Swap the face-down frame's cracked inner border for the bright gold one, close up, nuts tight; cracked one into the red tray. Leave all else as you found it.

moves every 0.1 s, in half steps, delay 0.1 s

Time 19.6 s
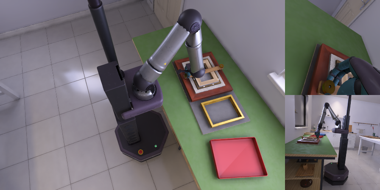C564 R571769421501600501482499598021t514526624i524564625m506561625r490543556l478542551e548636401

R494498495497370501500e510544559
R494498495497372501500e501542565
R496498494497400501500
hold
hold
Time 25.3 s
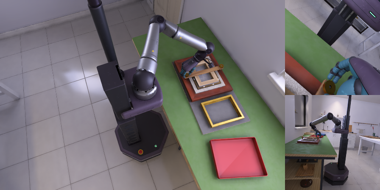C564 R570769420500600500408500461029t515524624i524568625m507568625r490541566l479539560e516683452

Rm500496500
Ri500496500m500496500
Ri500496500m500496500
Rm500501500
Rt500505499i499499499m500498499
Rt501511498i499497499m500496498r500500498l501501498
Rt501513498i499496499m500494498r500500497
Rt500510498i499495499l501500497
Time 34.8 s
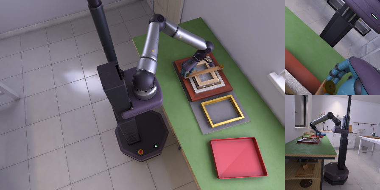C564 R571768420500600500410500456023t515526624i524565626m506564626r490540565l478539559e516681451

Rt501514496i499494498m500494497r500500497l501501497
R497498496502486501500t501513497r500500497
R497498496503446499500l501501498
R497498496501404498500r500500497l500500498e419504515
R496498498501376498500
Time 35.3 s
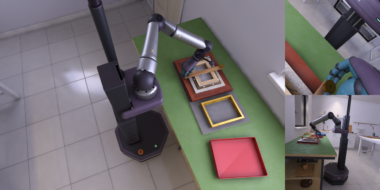C564 R571768420500600501424501435022t516527624i524565625m506564625r490540561l479540555e510680452

R499498497498364499500t501514496r500501497l500500498
R499498497498360499500t500516496i499493498m499493498l500501498e373490498
R499498497498360499500t500518495i498492498r500501497l500501498
R499498497498360499500t500519494i498491497m500492497r500501498l500501498
R498498499498362499500
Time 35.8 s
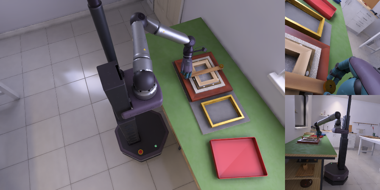C564 R571768420500600501516501401022t516528624i523565625m506564625r490541557l478541552e485677452

R498498499499362497500t501518495r500501499l500501499
R499498497501362498500r500501499
R500500496501364498500
R500500496499368497500
R500498496499374497500
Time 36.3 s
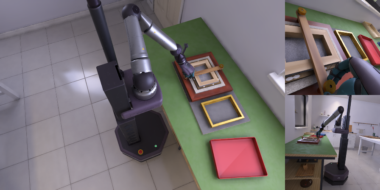C564 R571769420499600500592501461022t516527624i523565625m506564625r490542556l478542551e488651441

R499496497501378498500e696380388
R500496500503382499500t498519495r499501500
R497496501504384500500
R496498503504384500500
R497498501504384500500e623486408
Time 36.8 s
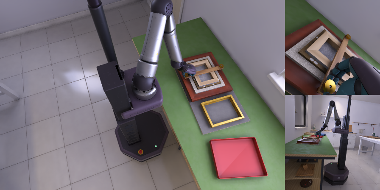C564 R571768420500600498588501547022t516528625i524565625m506564625r490543556l478542551e524633419

R497498501504384502500
R498496499504382502500e585504429
R498496499504380502500
R498498499504376502500
R499498497501370503500e546530494
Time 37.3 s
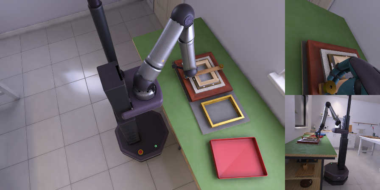C564 R571768421501600500519500598022t513527625i523564625m506564625r489543556l478542551e542634405

R499498497501366503500t503520494i499493498
R499498497499362502500
R499498497499362502500
R499498497499362502500
R499498497499390502500
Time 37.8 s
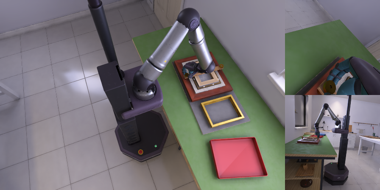C564 R571768420501600500427501568022t515527625i523564625m506564625r489543556l478542551e547642411

R499498497499434502500
hold
hold
Rt501514496i500495499m500495498
hold
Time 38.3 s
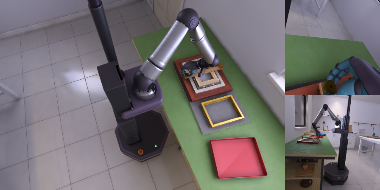C564 R571768420500600500410500545022t515527625i524565625m506564625r489543556l478542551e547644414

R499498497500502500500t501510498i499496499m500496499
R497498496500508500500t500503500i499499500m500498500
R497498496500522500500t500499500i499501500m500501500
R499498497502558501500t500497500i500503500m500503500
R499500497502596501500t501495500i500505500m500506500
R499500497500622500500t501495500i500506500m500506500r500500503l500500503
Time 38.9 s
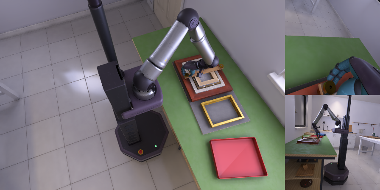C564 R570768421500600500421500562028t514524625i524567625m506566625r489543556l478542551e548642411

R499498497501630498500t501497500i500504500r500498506l501498505
R499498497501632498500t500500499r501496505l501497506
R500498496500632500500r500498505l500499503e471462478
R500498496500628500500t500501500r500499504l500500502
R498498495500624500500r500501503l500500502e450478524
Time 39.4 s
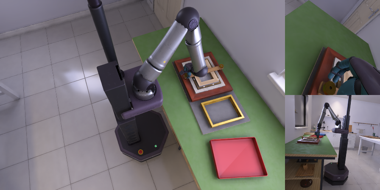C564 R571768421500600500506500600035t515522624i524572625m507572625r490540563l478540557e543634405

R496498494498620499500r500500502l501499503e432490555
R497500492498618499500
R498498495498618499500r500500501e401502580
R498498495499620497500
R497498496499620497500
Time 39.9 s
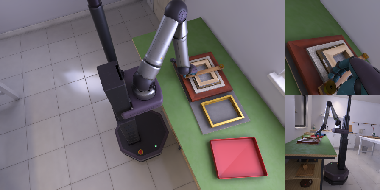C564 R571768420499600500581501558035t515522625i524572625m507572625r490540566l479539560e526633418

R497500496499620497500
R496500498498620499500
R495500502500622500500
R495496509501620498500e283664610
R495494513502622496500e323686588
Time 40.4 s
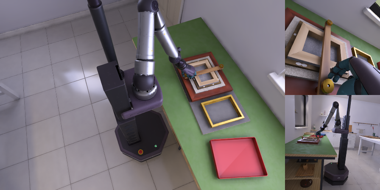C564 R571769418498600499596501472035t515522625i524572625m506572625r490540566l479539560e489650441

R499494511500626496500
R499494506499630497500
R501496503498632499500
R500498500497634501500
R501498498499634502500e603554527
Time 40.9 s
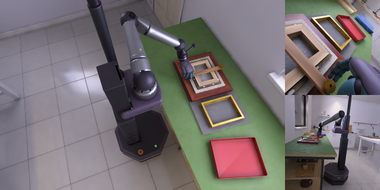C564 R570768420501600501533501406035t515522625i524572625m507572625r490540566l479539560e481678452

R501498498499632502500
R500498500499632502500
R500498500499632502500e626512499
R501496498501626503500
R501496498501588503500
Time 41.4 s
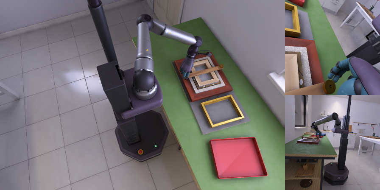C564 R570768420501600500439501421035t515522625i524572625m507572625r490540566l479539560e506683453

R499498497501546503500
R498498499
hold
hold
hold
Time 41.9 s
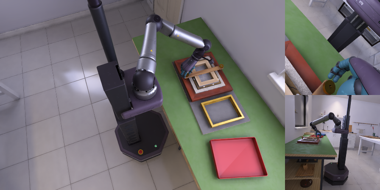C564 R571768420500600500419500442035t515522625i524572625m507572625r490540566l479539560e511682453

Rt500506500i500495500m500495500
hold
Rt500506500i500495500m500494500
Rt500501500i500495500m500494500
Ri500495500m500494500
Rt500505499i500498500m500498499
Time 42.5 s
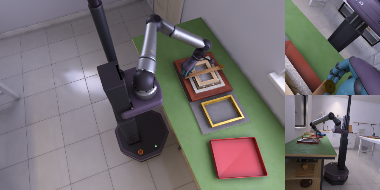C564 R571768420500600500419500442025t515525625i524566626m507565626r490540566l479539560e511682453

Rt501514497i499496499m500497498r500500498l500500498
Rt502520494i499493497m499494496r500500497
R499500497500478500500t502521494i499491497m499492496l501500497e479508505
R497500496500434500500i499490497m499490497r500500497l501501497
R497498496500396500500t501520494m500491497r500500497e405504510
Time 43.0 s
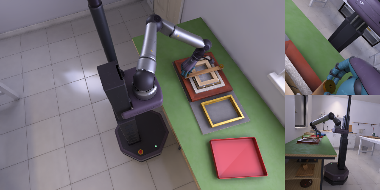C564 R571768421500600500423500436022t516528624i524566625m506564625r490540563l479539557e508683453

R497498496500374500500r500500497l501500498
R499498497500368500500r500500497l500500498
R499498497501366498500e373482489
R499498497499366497500r500501497l500500498
R499498497499364497500
